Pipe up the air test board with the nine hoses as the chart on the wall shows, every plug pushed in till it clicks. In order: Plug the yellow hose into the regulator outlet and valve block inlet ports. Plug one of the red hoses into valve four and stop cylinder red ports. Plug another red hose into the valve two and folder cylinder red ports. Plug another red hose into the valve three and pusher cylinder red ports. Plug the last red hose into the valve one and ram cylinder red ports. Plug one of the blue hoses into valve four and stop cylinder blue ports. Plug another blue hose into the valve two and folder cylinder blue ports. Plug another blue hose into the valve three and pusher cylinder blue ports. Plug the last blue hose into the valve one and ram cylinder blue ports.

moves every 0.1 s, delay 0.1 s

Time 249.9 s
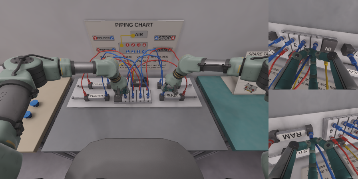C550 R545639366478596515421473555000t500496642i507501648m494500648e602555310 L480640362521596516421527444000t500503642i507498647m494497647e408562320 E500550

R497508499 L498513498
R499510499 L497515498
R500512499 L497517497
R501514499 L497518498t500483488i465518467m533519468
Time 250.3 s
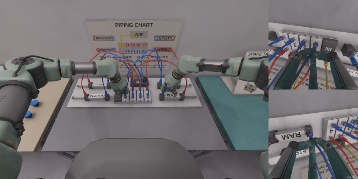C550 R544640367478596515421473555000t500496642i507501648m493500648e602556311 L480641362522596516421527444000t500503642i507498647m494497647e408563320 E500550

R501516499t500518488i463482466m538482465 Li465518468m533519469
R502518498t500514491i467484473m534484472 Lt500482488i465519467m534519468
Rt500511494i471487478m530486477 Lt500482487i464519466m534520467
Rt500507497i476489484m525489483
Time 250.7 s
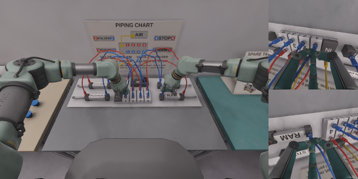C550 R544641368477596516421472555000t500496642i507501648m493501648e601558312 L480642363522596517422528444000t500503642i507498647m494496647e409564321 E500550

Rt500505498i479490486m523490486
R502514497t500506497i478490485m524489485
Rt500507496i476489484m525489483
Rt500508495i475488482m526488482
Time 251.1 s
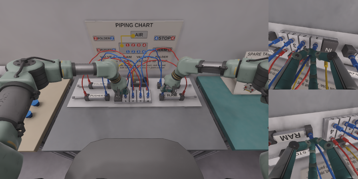C550 R544642368477596516421472555000t500495643i507502648m493501649e601558312 L480642363522596516422528444000t500503642i507498647m494496647e409564321 E500550

Rt500509495m527487481
Rt500509495i473487481m528487480
Rt500510494i473486479m528486479
Rt500511494i472486479m529486478
